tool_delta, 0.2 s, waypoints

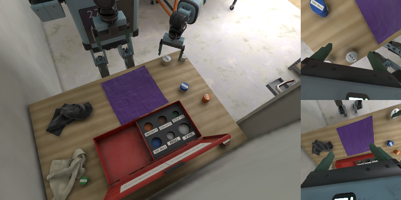R -129 528 534, -1 100 1, 91 0 42, 110. L 148 756 675, -8 97 -24, -95 0 32, 110. Base. Camera 1690, 4 89 45, 100 -5 0

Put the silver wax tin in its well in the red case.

R500500500 L490503508500500500481
